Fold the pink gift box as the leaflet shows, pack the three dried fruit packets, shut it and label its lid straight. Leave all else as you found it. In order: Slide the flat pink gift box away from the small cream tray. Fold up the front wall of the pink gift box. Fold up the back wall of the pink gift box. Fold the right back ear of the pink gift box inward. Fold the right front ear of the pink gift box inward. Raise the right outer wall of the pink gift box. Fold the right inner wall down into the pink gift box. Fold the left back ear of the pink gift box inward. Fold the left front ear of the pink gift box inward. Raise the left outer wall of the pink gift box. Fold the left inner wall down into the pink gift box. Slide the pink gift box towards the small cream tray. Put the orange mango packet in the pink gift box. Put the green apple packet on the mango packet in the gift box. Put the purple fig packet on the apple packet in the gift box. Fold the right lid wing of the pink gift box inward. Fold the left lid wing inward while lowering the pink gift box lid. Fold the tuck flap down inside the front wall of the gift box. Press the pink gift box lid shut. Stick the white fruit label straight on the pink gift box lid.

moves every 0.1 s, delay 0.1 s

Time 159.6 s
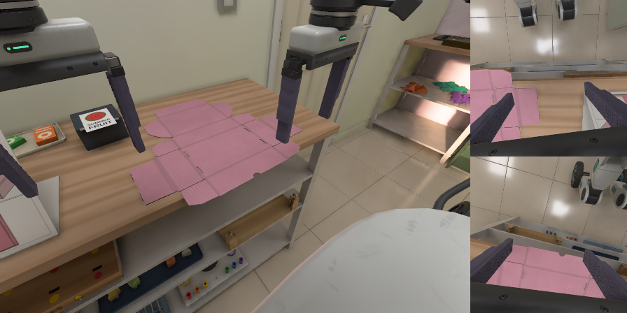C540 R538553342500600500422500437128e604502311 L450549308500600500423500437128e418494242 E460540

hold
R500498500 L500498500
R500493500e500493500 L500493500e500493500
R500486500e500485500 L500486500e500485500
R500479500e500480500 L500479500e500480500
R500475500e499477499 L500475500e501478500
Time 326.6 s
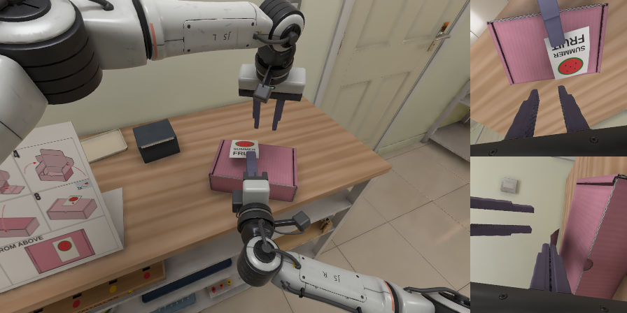C545 R518592348507507600500600493000e585597257 L524582367506595531402500519036e456514307 E506545

R521500494502506500500
hold
R501500500
R500500500500501500500
hold
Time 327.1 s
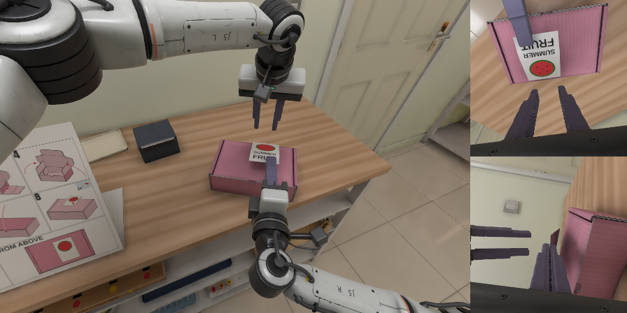C545 R526592346514505599499600495000e587597255 L524582367506595531402500519036e456514307 E506545

hold
R498504500 L501508500
R496507499500499500500 L501518500500501500500
R496509499 L501526501
R498509499499500500500 L501529501
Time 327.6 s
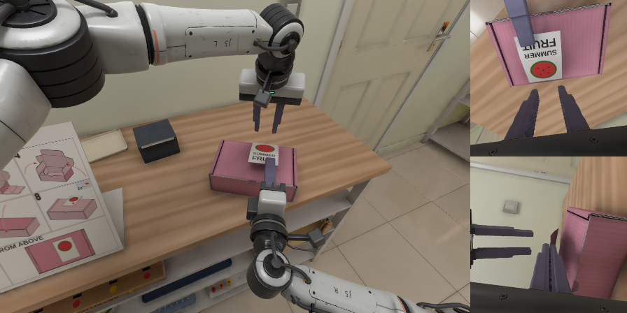C545 R525594346514505599499600495000e586598255 L524587367506595531402500520036e456517308 E506545

R499508499 L501526500
R500507499499500500500 L500521500
R500504500 L500519500
R500502500499500500500 L500519500
L500515500
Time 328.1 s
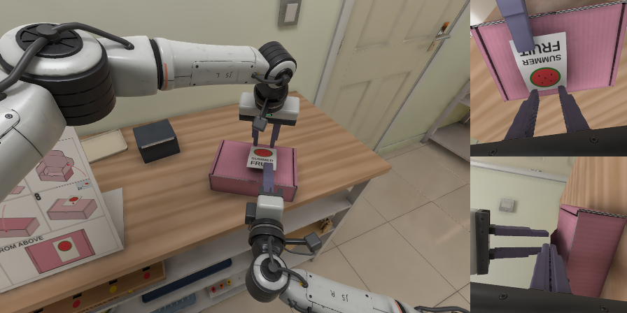C545 R524597345514506599499600494000e586599254 L524599367506595531402500520036e456522309 E506545

L500511500
R500499500 L500507500
L500507500499500500500
L500507500
hold
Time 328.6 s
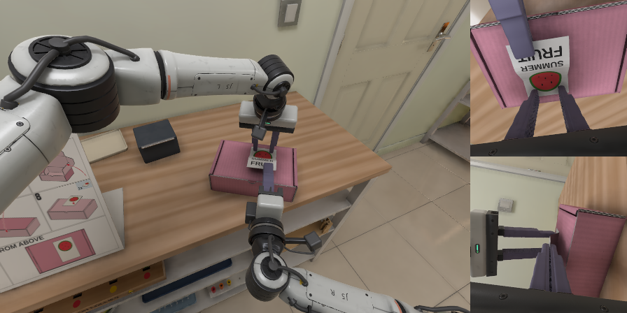C545 R525598346514508599499600492000e586599254 L524603367506595530402500520035e457525309 E506545

hold
R500501501500500500500
hold
hold
R500500500
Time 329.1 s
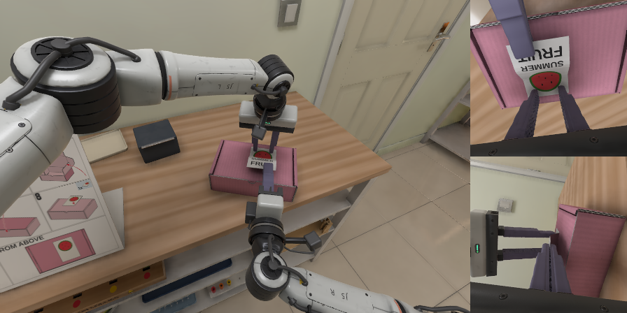C545 R525598346514508599499600492000e586599254 L524603367506595530402500520035e457525310 E506545

R500500500500500500514
hold
hold
hold
hold
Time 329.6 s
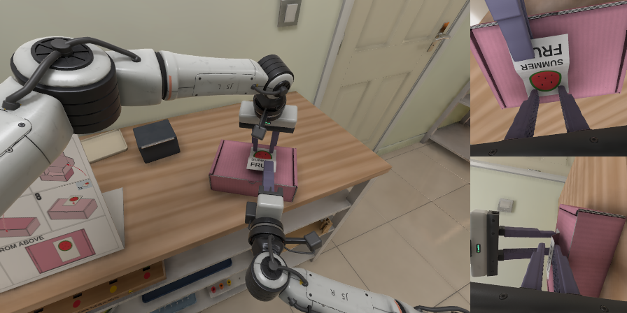C545 R524598346514508599499600493014e586599254 L524603367506595530402500520035e457525310 E506545

R505499492
R512496480499500500500
R526492476498500500500
R535492480497500501500
R542490488496500501500e540483486 L499502501
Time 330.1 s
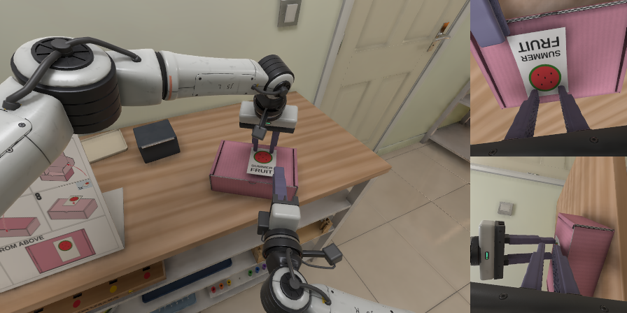C545 R532595338514510599499600490014e592598250 L524603367506595530402500520035e457525310 E506545

R544489492495500500500e542477488 L499496501
R540489495496501500500e537477488 L498489493
R532490495497501501500e528480489 L497485482
R519494496 L496491477
R508498499 L495501478500500500500
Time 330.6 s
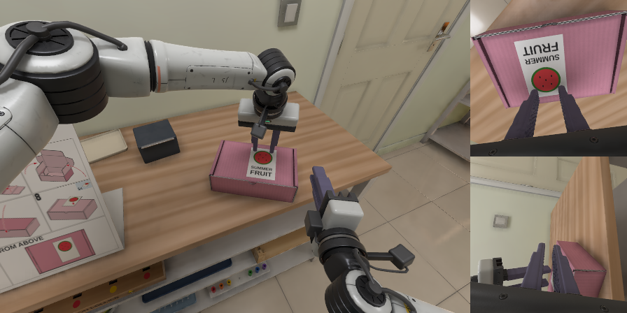C545 R552590333513517598497599483014e612587242 L523599362506595530402500520036e454521309 E506545

L496510484
L498516492
L500515497
L500508499
L500501500
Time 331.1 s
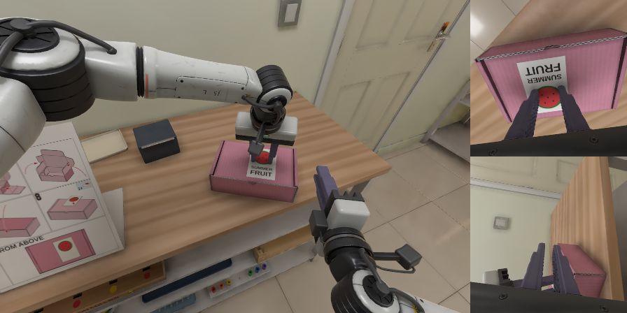C545 R553590333514517598497599483014e614586241 L522603357506595531402500520036e450521310 E506545

L500494499
L499489493
L497487485
L496493480
L496501479
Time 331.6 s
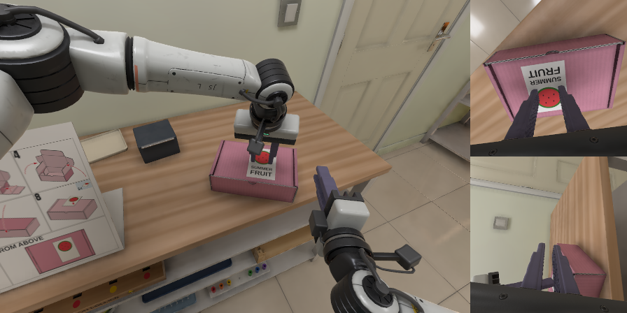C545 R553590333514517598497599483014e614586241 L521599352506595530402500520036e448518309 E506545

L497510485
L499515493
L500514498
L500508499
L500500499
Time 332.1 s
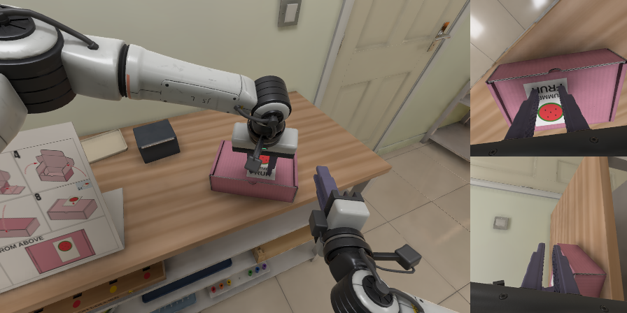C545 R553590333514517598497599483014e614586241 L520604347506595531402500520036e446518310 E506545

L500493499
L500491500
L500494500
hold
hold
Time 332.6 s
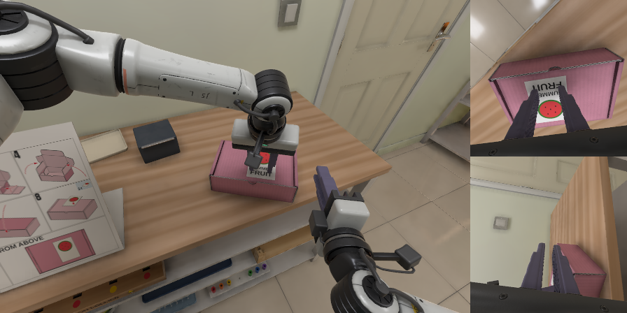C545 R553590333514517598497599483014e614586241 L520601346506595530402500520036e446517309 E506545

R500500500500500500540 L500485498500500500534
R500500500500500500540 L499469495
R500500499500500500540 L498461494
R500500500500500500534 L499460494
L499460494
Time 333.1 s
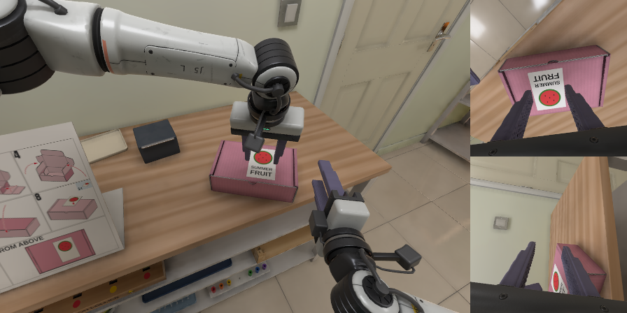C545 R553590333514517598497599483054e614586241 L520586344506595530402500520070e443509307 E506545

R500500500 L499461493e497478492
L499467494
L499475496
L500487498
L500495500
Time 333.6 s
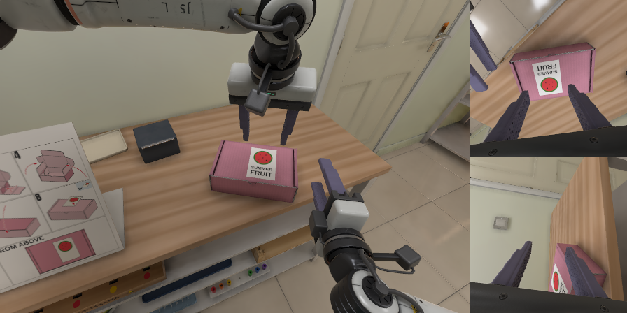C545 R553590333514517598497599483060e614586241 L519571342506595530402500520070e442501304 E506545

hold
hold
L500501500
hold
L500501500
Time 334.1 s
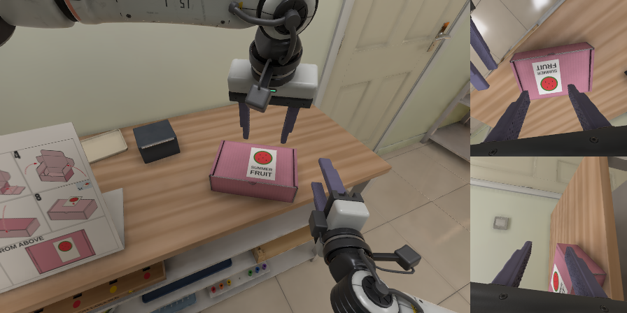C545 R553590333514517598497599483060e614586241 L519570342506595530402500520070e442501304 E506545

L500501500
hold
L500501500
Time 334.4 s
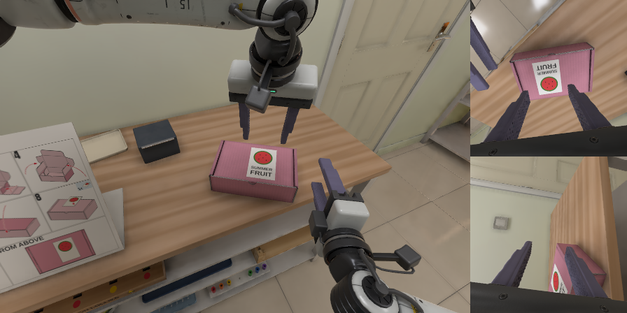C545 R553590333514517598497599483060e614586241 L519571342506595530402500520070e442501304 E506545

hold
hold
hold
hold
hold
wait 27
done
